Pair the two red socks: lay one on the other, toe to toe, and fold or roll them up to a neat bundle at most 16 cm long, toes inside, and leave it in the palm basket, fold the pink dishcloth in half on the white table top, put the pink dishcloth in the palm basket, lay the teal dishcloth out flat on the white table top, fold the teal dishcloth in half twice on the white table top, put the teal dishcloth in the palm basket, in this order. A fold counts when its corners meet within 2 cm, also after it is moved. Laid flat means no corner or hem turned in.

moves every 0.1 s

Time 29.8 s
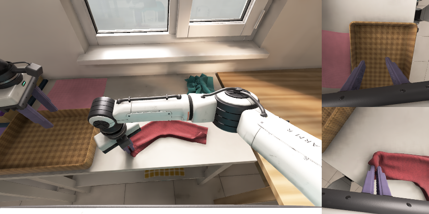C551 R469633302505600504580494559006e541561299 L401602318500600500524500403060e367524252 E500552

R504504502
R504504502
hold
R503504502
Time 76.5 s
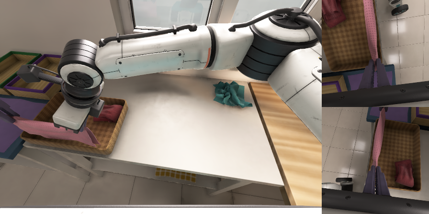C551 R437592304454588506514500599003e543527304 L378593312500600500487500401009e363529238 E500552

R500509501 L500509501
R501520503e501508501 L500519503
R501531509e501515501 L501531509
R502538516e500520501 L502539516
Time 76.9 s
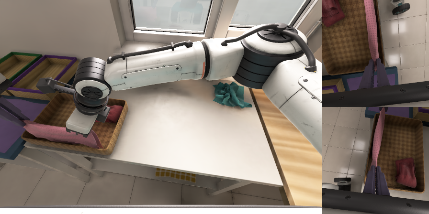C551 R437603307454588506514500599003e543531304 L378604315500600499487499401009e363529241 E500552

R503539524e501524500 L503541525e502502512
R504535531e502523499 L504537531e510500535
R505532533e501522498 L505535533e514499541
R506529533501500500506e499521498 L505533534500500500508e515502540
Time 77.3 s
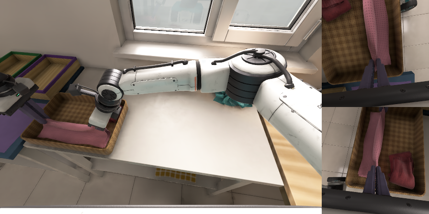C551 R439618320454588506514500599003e543541304 L380621328500600499486499401009e368529256 E500552

R504522528e498517497 L504527528e515505532
R503515521500500500516e498512497 L503520521501500500511
R502508514e498506498 L502511514
R501503509500500500531 L502505509501500500514
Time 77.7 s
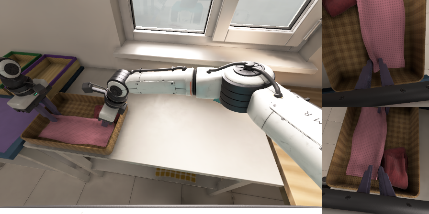C551 R440624328454588506513501599028e542547302 L381628336500600499486499401030e373531268 E500552

R501500506 L501501507
R501499505 L501500505
R501499504 L501500504
R500498502 L500499502
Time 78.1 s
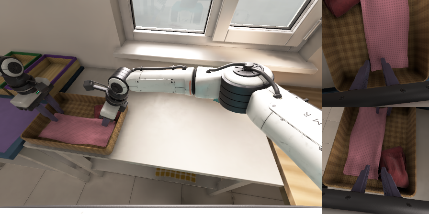C551 R441624330454588506513500599034e541547302 L382629338500600500486500401034e375532270 E500552

R499494499 L499492499
R499487495 L499484494
R499477487 L498472487
R498471483 L497464483
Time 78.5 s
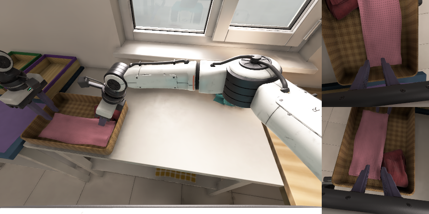C551 R440616326453588506513500599034e543544303 L381619334500600500486500401034e372529265 E500552

R498475484 L498468484
R498484489500500500500 L499479489
R499492495 L499490495
hold
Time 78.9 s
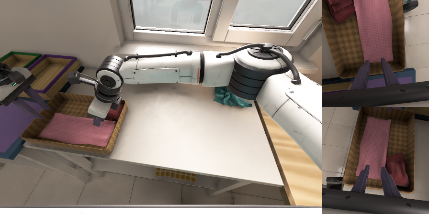C551 R440610322454588506514500599034e544539304 L381611331500600500486500401034e369527258 E500552

hold
hold
R507499502500501498496e502492501 L503498500
R517497506499502496492 L507496500e501495501
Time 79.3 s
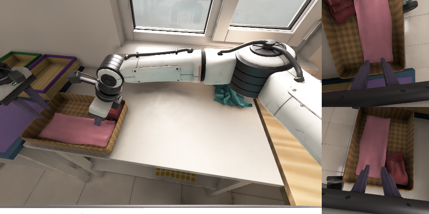C551 R442609323455589507515500599034e544538304 L381611331500600500486500401034e369527258 E500552

R530494511498504494500 L512493501
R541492514498505492488 L516491502
R547491516498506490500 L518489503
R549490517497506489500 L519488503
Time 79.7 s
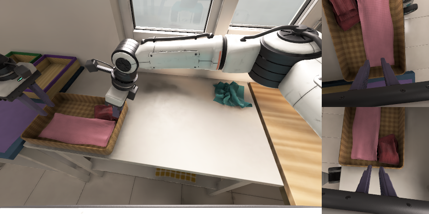C551 R460606329468594507523501597022e553533306 L388607332500600500486500401034e370525260 E500552

R550491517497506489500e518485501 L519489502
R550492518497506489495e517486500 L519490502500500500495
R551495518498506491500e523489499 L520492503500499500500
R551499518499506494500e527494499 L520494503500498500490
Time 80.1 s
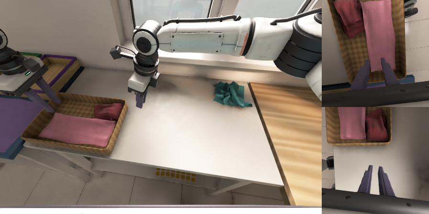C551 R482603338482598506532500595017e562527306 L397603333500600500487500401034e371523263 E500552

R551503517499506496500e532497497 L521497504500498500500
R551506517499506498495e533500496 L521499504500498500486
R551507518499506499500 L521500504500497499500
R551507517500506499500 L521500504500497499496
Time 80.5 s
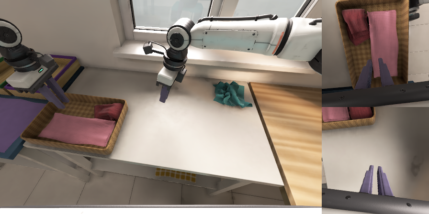C551 R505605345485599507540500592012e577527304 L406602335500600500491500400016e374522267 E500552

R551507517500505499500 L522500504500497500500e509493512
R551507517499505499496 L522500504500497500496
R551507517499506499500 L521500505500497500500
R550506517500506499500e525502489 L521501504500498500497
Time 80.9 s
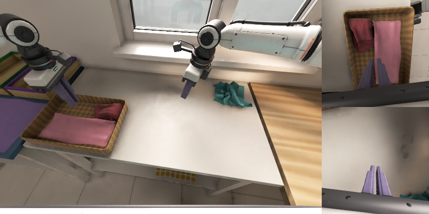C551 R527608353486599507548501588006e591529300 L416602337500600500496500400007e378520272 E500552

R550506517500506499500e521500490 L521500504500498500500
R551507518500506499494 L521500504500497500493
R551507518500505499500 L522500505500497499500
R550507517500505499500 L522500505500497499500
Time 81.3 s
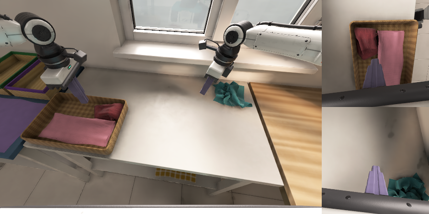C551 R550611361488599508555500583000e600531295 L425602339500600500500500400000e382519278 E500552

R550506517500506499500 L521500504500497500500
R548506516500506499500e507503495 L520500504500497500500
R540505513500504500500e505502497 L516500504
R529503511501503500500 L512500502500499500500
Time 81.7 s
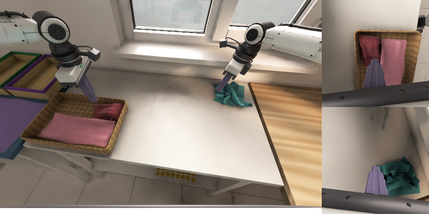C551 R569613367488599508561501579000e603533293 L433602340500600500503500400000e387518283 E500552

R515502506500502499500 L506500501
hold
hold
hold
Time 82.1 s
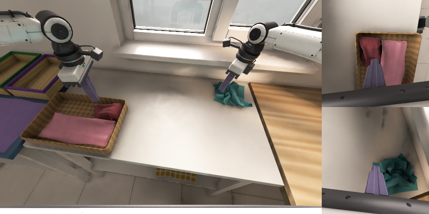C551 R571614368489599508562500578000e603534293 L434602340500600500503500400000e388518284 E500552

R501503500500497499500
R501506499500494498500
R502510499499490497500 L500500500
R503513499498486496500
